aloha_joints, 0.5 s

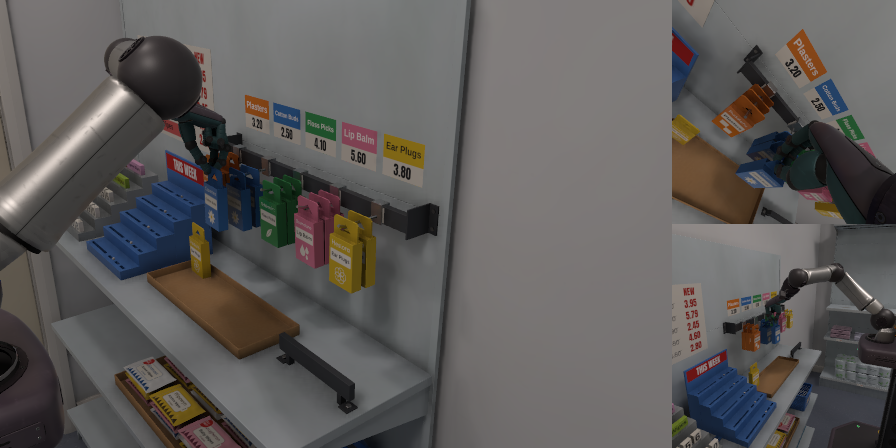R joints 7 50 81 85 -91 89 72, 547 265 296, 4 -25 -97, 100 0 4, 0, tips 15 41 124, 24 54 125, 6 53 125, -10 42 56, -22 42 51. Torso joints 680. Base. Camera -1 -759 642, 60 71 -37, 77 -64 1
[0.122, 0.877, 1.419, 1.491, -1.593, 1.545, 1.248, 0.00, 0.015, 0.041, 0.124, 0.024, 0.054, 0.125, 0.006, 0.053, 0.125, -0.010, 0.042, 0.056, -0.022, 0.042, 0.051, 0.680, 0.000, 0.000, 0.000]

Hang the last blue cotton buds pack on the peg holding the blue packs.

[0.129, 0.882, 1.411, 1.473, -1.603, 1.526, 1.220, 0.00, 0.016, 0.053, 0.120, 0.023, 0.048, 0.124, 0.005, 0.047, 0.123, -0.010, 0.042, 0.056, -0.021, 0.042, 0.051, 0.680, 0.000, 0.000, 0.000]
